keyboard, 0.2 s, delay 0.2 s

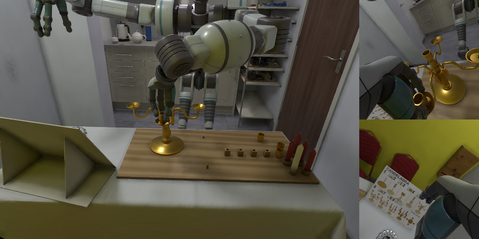R -469 79 900, 0 100 0, -16 0 -99, 119, tips 21 -14 152, 30 130 154, 6 130 155. L -55 328 681, 0 100 3, 53 3 -85, 30, tips 22 -33 153, 34 -82 154, 9 -83 154. Base. Camera 565, 1 46 89, 100 -1 0

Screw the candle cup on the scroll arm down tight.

L> q7
